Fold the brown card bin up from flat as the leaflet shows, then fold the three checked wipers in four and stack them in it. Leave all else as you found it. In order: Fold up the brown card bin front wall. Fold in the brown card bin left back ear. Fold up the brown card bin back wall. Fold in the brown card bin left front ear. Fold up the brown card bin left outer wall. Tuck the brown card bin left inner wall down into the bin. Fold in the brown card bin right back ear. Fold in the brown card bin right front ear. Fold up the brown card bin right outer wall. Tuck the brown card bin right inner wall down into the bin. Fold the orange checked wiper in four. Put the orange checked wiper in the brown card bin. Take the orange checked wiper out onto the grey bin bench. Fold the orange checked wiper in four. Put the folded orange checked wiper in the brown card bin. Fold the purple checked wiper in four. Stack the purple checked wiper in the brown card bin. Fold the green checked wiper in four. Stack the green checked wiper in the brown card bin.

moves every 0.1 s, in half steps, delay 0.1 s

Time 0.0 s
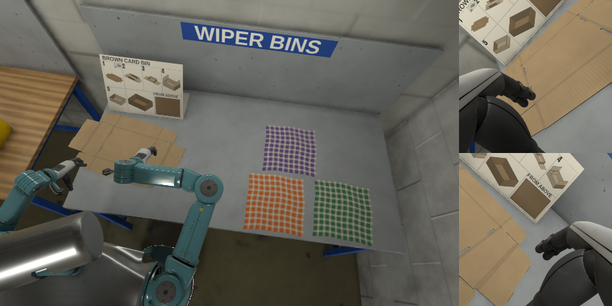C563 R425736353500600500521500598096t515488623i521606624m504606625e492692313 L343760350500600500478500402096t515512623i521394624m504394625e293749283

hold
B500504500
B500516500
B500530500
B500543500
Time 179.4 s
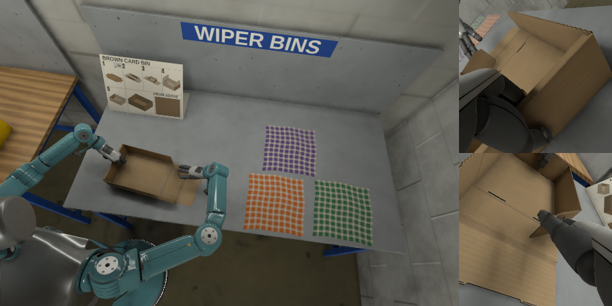C563 R471782352496600493415500553029t555604575i526642598m504653602e491720277 L375781375497600501408497538003t517462623i519443624m504444623e304741341

R463502491i502500500
R462502495
R462500498
R463500499i501501500
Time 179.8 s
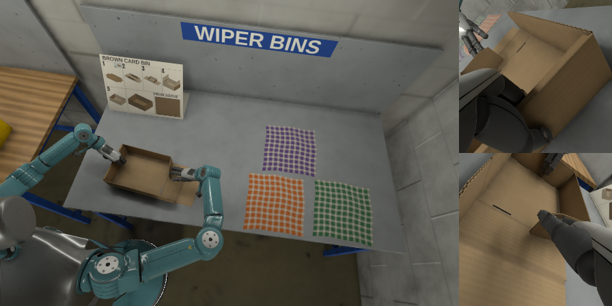C563 R463782350496600493415500553028t555604575i528642598m504653603e492720275 L375781375497600501408497538003t517462623i519443624m504444623e304741341

R463498502i500502499
R465498509i499501499m501501499 Lt501479492
R468500514
R471500520m501502498
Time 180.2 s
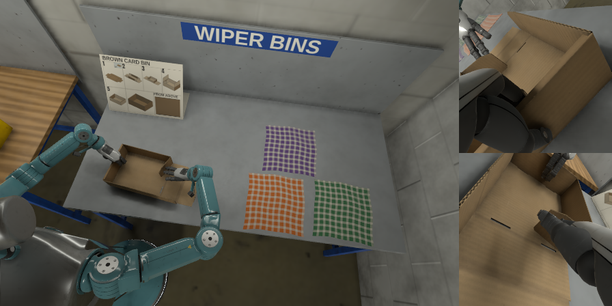C563 R455781351496600493415500553029t555604575i527643597m504652603e491721276 L375781375497600501408497538003t517462623i519443624m504444623e304741341

R474500525
R481502524
R487502518
R496502510m500501498
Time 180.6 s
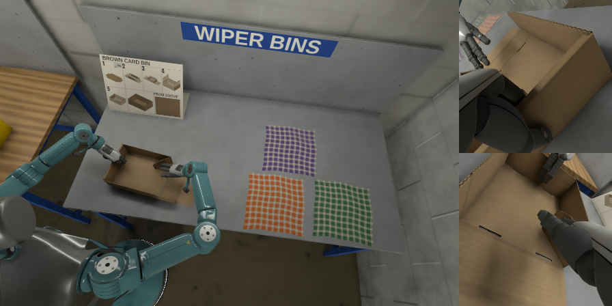C563 R451781356495600493415500553030t555604575i527643597m505653602e489722281 L375781375497600501408497538003t517462623i519443624m504444623e304741341

hold
Rm500501499
R500500503
R501500501
R508500491m499500499
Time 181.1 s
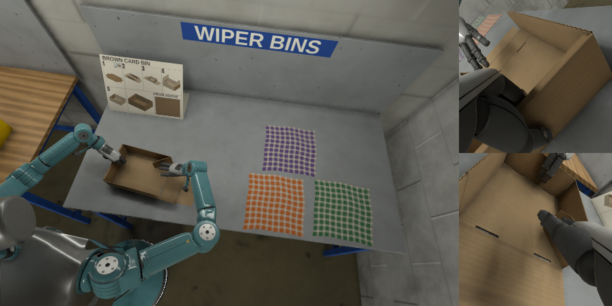C563 R451781356495600493415500553030t555604575i527643597m505654602e488722281 L375781375497600501408497538003t517462623i519443624m504444623e304741341

R519500482m499501499
R531496477m499500499e514486475
R543494477m499500500e516482474
R550494480m499500500
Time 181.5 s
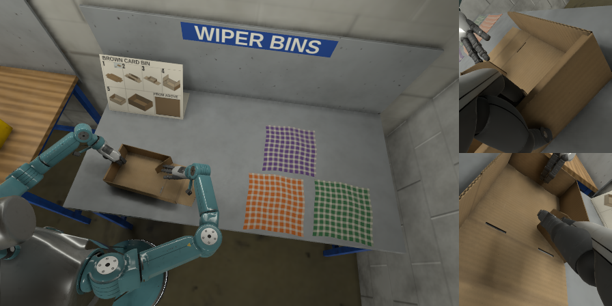C563 R457780351495600493415500553030t555604575i527643597m505654601e491720276 L375781375497600501408497538003t517462623i519443624m504444623e304741341

R553492483m499500500 Lt500479491
R548484479
R544476467m500499501
R534468447
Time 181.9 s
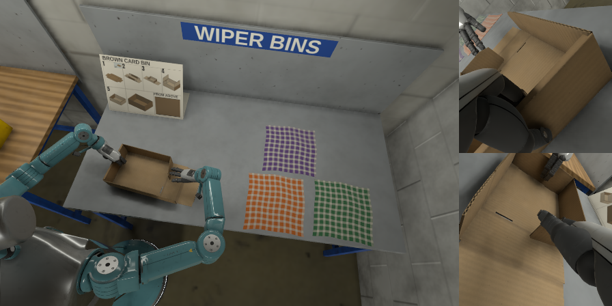C563 R467776346495600493415500553030t555604575i527643597m504654602e494717270 L375781375497600501408497538003t516462623i519443624m504444623e304741341

R525462431
R510466426499502501500
R499478424496504502500
R490488421494506503500
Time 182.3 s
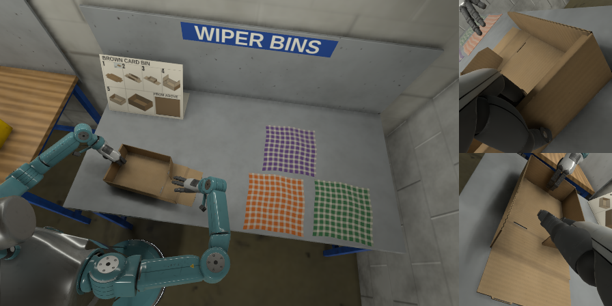C563 R470770329495600492416500554029t555604575i527643597m504653602e498709254 L375781375497600501408497538003t516462623i519443624m504444623e304741341

R485492421493510505500
R483494423492512506500
R483498426492512506500
R485504436493508505500
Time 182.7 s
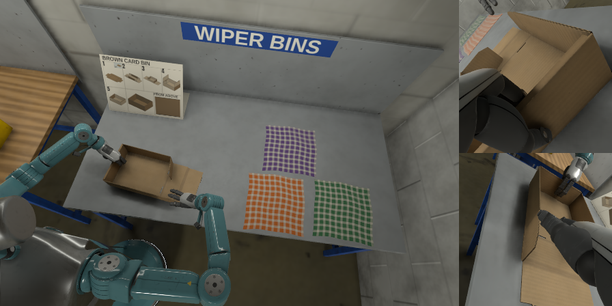C563 R466768312491599488421500561029t555604575i527643597m504653602e497699239 L375781375497600501408497538003t516462623i519443624m504444623e304741341

R486512450494506503500
R485526463
R486538474
R487544494
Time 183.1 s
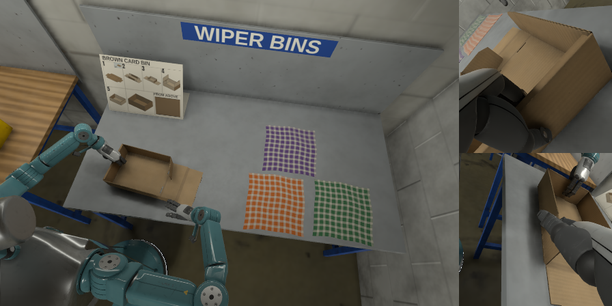C563 R463773303489598486422500563029t555604575i527643597m504653602e496695234 L375781375497600501408497538003t516462623i519443624m504444623e304741341

R488542511
R495530520
R501516525
R509506532
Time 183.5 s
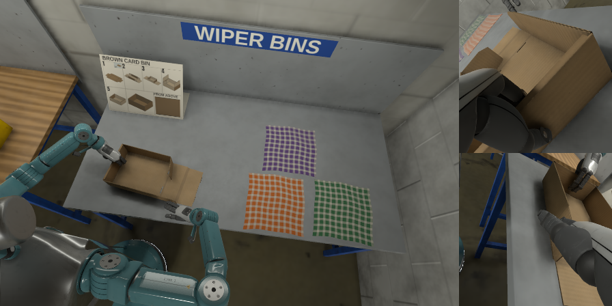C563 R461779306489598486422500563029t555604575i527643597m504653602e497699238 L375781375497600501408497538003t516462623i519443624m504444623e304741341

R513502536
R510502539
R506502541
R502502540
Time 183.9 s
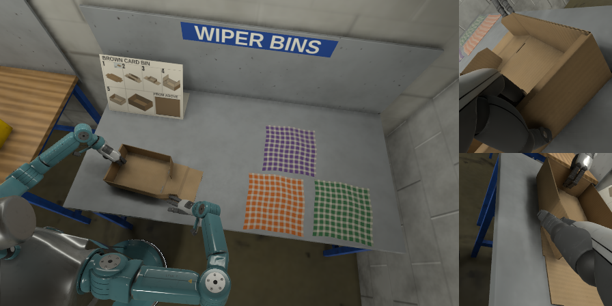C563 R463779314489598486422500563029t555604575i527643597m505653602e498704243 L375781375497600501408497538003t516462623i519443624m504444623e304741341

R499502537
R495502536m498501499
R491502537
R488502537
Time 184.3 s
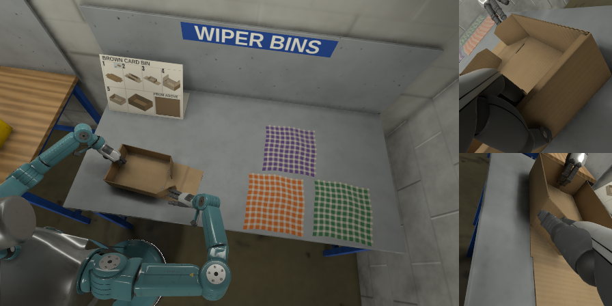C563 R462780321489598486422500563029t555604575i527643597m505653602e498709249 L375781375497600501408497538003t516462623i519443624m504444623e304741341

R485500535500498500500e499512531
R482500532500496500500
R482500532500496500500m499501499
R480502528500494500500
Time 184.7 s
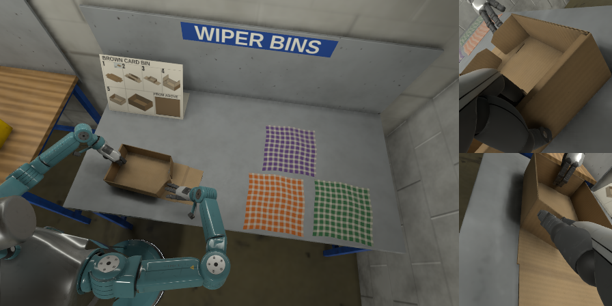C563 R458780328490598486421500561029t555604575i527643597m504653602e497712256 L375781375497600501408497538003t516462623i519443624m504444623e304741341

R479500527500494500500
R474500525500492500500
R473502521500490500500m500501499
R471502517500490500500
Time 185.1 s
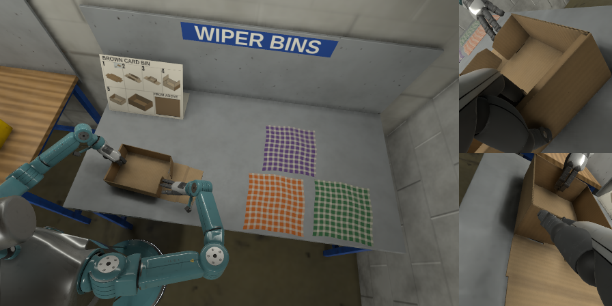C563 R453780333491598485417500556030t555604575i527643597m503654601e496715263 L375781375497600501408497538003t516462623i519443624m504444623e304741341

R468502514500490500500m501500500
R468502509500492500500m501499501
R469502504500492500500
R474500498500494500500
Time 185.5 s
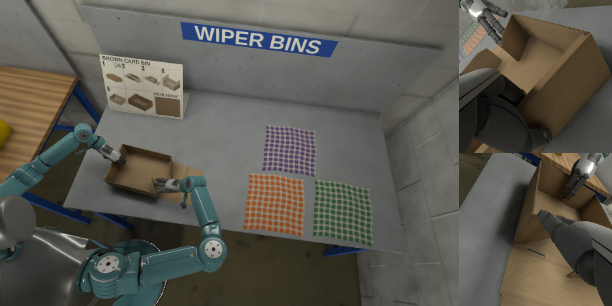C563 R446780335491598485414500550029t555604575i527643597m504653602e494718267 L375781375497600501408497538003t516462623i519443624m504444623e304741341

R480500495500496500500
hold
R497502500
hold
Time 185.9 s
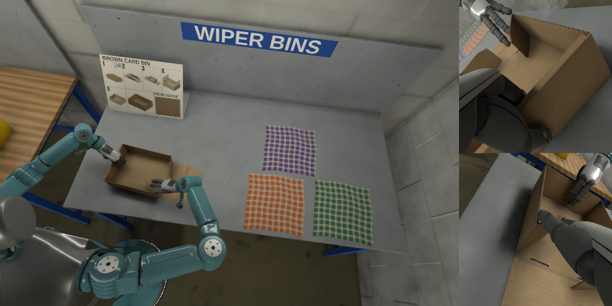C563 R444780334492598485413500549029t555604575i526643597m504653602e494718267 L375781375497600501408497538003t516462623i519443624m504444623e304741341

hold
R510502504
R522502509
R533502508500498500500
R540502506i501501499
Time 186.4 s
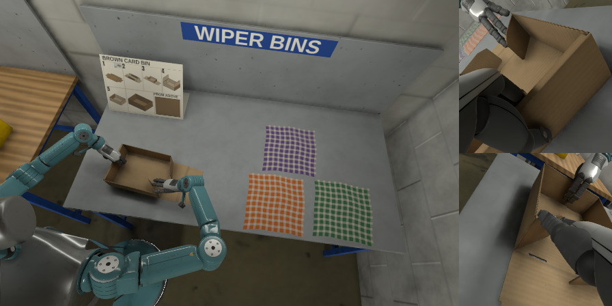C563 R448780335492598485413500548029t555604575i526643597m504653602e494718267 L375781375497600501408497538003t516462623i519443624m504444623e304741341

R544502499
R545500495
R545500492i500500501
R549502490
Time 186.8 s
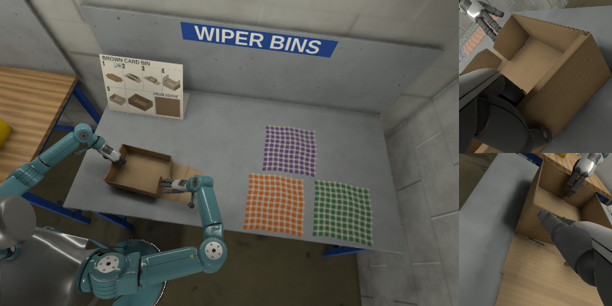C563 R457780334492598485412500548030t555604575i527644596m504653602e495717265 L375781375497600501408497538003t516462623i519443624m504444623e304741341

R558504493503496500500
R565504494507494498500
R571504496507494495500
R576504499507494495500e503488500
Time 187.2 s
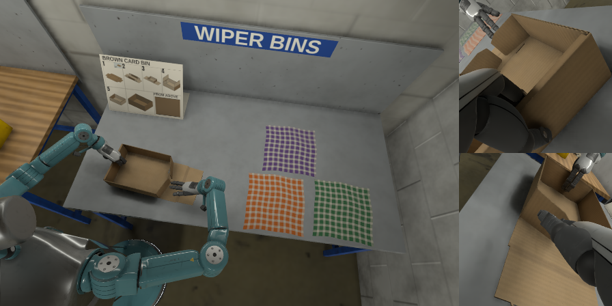C563 R471780332493599488411499545030t555604575i527644597m504653602e496716262 L375781375497600501408497538003t516462623i519443624m504444623e304741341

R578506500506494497500e500494506
R576508499506496497500
R576516496503498497500
R579520496
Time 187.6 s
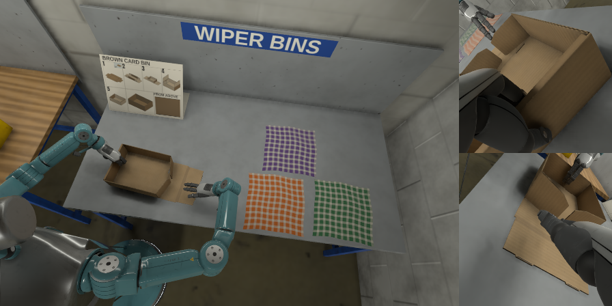C563 R488782332495600492409499542030t555604575i527644597m504653602e495716264 L375781375497600501408497538003t516462623i519443624m504444623e304741341

R569524495
R559526494
R544528496
R528528499
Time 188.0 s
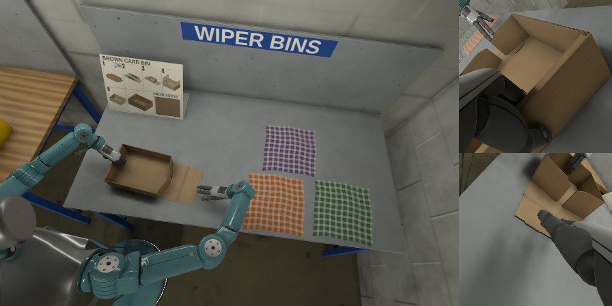C563 R501787330495600492409499542030t555604575i527644597m504653602e493720270 L375781375497600501408497538003t516462623i519443624m504444623e304741341

R515522498
R507516498
hold
hold
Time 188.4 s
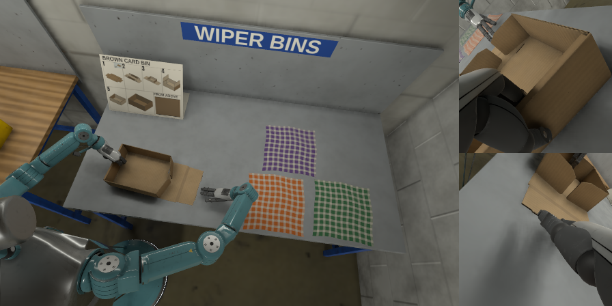C563 R503791330496600492409499542030t555604575i527644597m504653602e492721272 L375781375497600501408497538003t516462623i519443624m504444623e304741341

hold
R501502501 L499506501500500500500t499484493i501512496m500503499
L497508503499498499500t498486495i501511497m500502500
L496506502498498496500t498488496i501510497m500501500
L496504502497496494500t498490496i500509497
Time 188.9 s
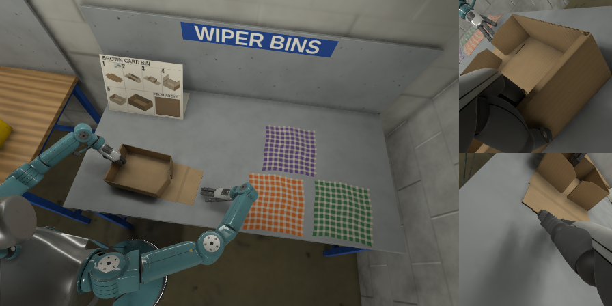C563 R503791330496600492409500542030t555604575i527644597m504653602e492721272 L375780375498600500407499538004t516462623i521442625m504443624e303742341

L494504503494496489500i500508497
L494504503493496483500t498491497m500501499
L493504502493496481500t498492497
L493502502493496481500
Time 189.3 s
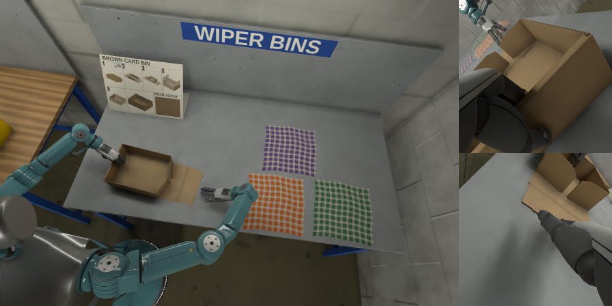C563 R503791330496600492409499542030t555604575i527644597m504653602e492721272 L375780375508600497407509535005t516462623i521442625m504443624e301744339

L493502502492496479500i499508497
L493502502492496479500t498493498
L493502502493496481500
L494502503493498481500t499494498
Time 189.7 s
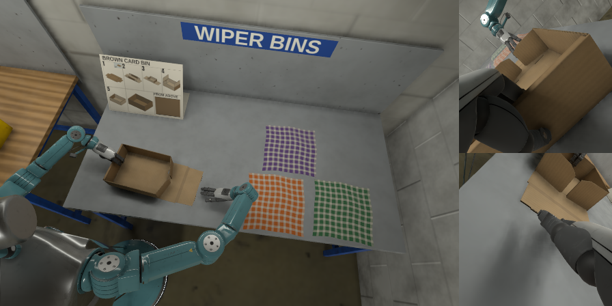C563 R503791330496600492409500542030t555604575i527644597m504653602e492721272 L375780376523597492408525531005t515462623i520442625m504442624e298748336

L494502503493498481500i500508497
L496502502493496481500
L497502500495496482500
L497502500495498488500
